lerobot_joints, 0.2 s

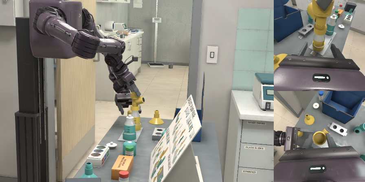R joints 73 39 -93 122 -54 -42 -59, 437 -12 1053, 47 32 -82, 57 -82 1, 47. L joints 27 55 -82 106 4 2 -140, 408 31 943, 44 -78 -44, -87 -49 0, 82. Torso joints 891. Base. Camera 750 -1809 1471, -16 96 -22, 98 18 3
{"right_j1.pos": 72.6, "right_j2.pos": 39.2, "right_j3.pos": -93.3, "right_j4.pos": 121.9, "right_j5.pos": -54.1, "right_j6.pos": -42.0, "right_j7.pos": -59.2, "right_grip.pos": 43, "left_j1.pos": 26.8, "left_j2.pos": 54.8, "left_j3.pos": -81.8, "left_j4.pos": 105.7, "left_j5.pos": 3.7, "left_j6.pos": 1.8, "left_j7.pos": -139.8, "left_grip.pos": 75, "t1.pos": 890.8, "forward.pos": 0.0, "left.pos": 0.0, "turn_left.pos": 0.0}

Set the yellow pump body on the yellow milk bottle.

{"right_j1.pos": 71.4, "right_j2.pos": 36.9, "right_j3.pos": -93.0, "right_j4.pos": 120.9, "right_j5.pos": -57.0, "right_j6.pos": -45.3, "right_j7.pos": -52.5, "right_grip.pos": 38, "left_j1.pos": 26.9, "left_j2.pos": 54.8, "left_j3.pos": -81.8, "left_j4.pos": 105.6, "left_j5.pos": 3.5, "left_j6.pos": 1.9, "left_j7.pos": -139.7, "left_grip.pos": 75, "t1.pos": 890.3, "forward.pos": 0.1, "left.pos": -0.2, "turn_left.pos": 0.0}
